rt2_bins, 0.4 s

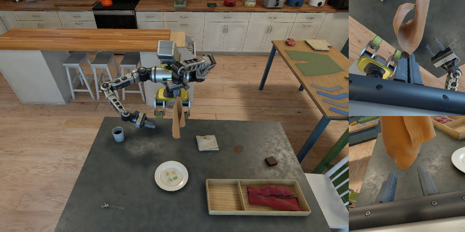R 429 -99 179, 8 96 -27, 100 -9 0, 40. L 433 58 441, -13 -7 -99, 47 -88 0, 2. Base. Camera 1451 108 1210, -73 -4 -68, -5 100 -1

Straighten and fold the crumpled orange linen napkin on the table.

0 128 155 128 144 126 103 161 128 129 129 127 128 186 254 128 128 128
